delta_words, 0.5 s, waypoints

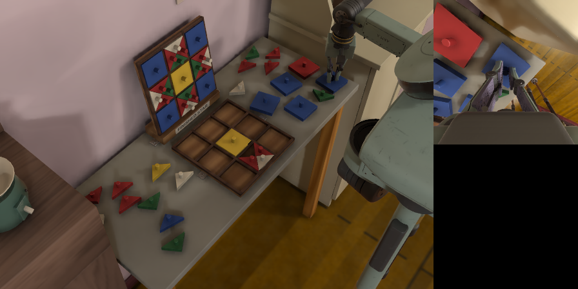R 365 1097 1185, 0 100 1, 99 1 -16, 11. Base. Camera 1133, -1 77 63, 100 1 0

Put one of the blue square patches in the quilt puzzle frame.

R left 1 up 7 close 11 B500500500
